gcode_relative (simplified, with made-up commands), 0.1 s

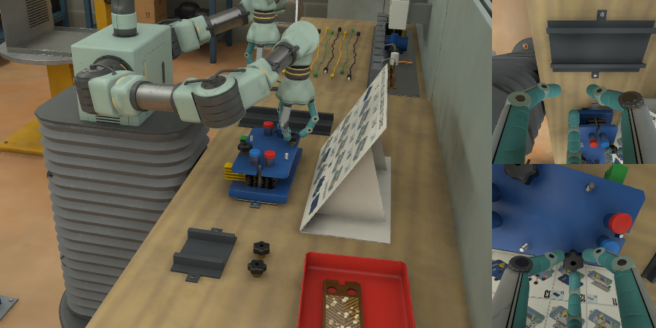R 503 -96 113, -3 4 -100, 28 96 3, 33, tips 0 -25 146, 21 10 146, -22 14 146. L 370 164 175, 0 -1 -100, 86 51 -1, 43, tips 0 29 147, 26 -15 146, -25 -15 146. Base. Camera 687 -1396 692, -20 87 -46, 97 23 1

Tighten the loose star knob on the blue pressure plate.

T1 G91 G1 X0.3 Y0.7 Z0.4 A0.5 B-0.5 C11.8 S37.4
T2 G91 G1 X0.0 Y0.0 Z0.0 A0.0 B0.0 C0.0 S43.6
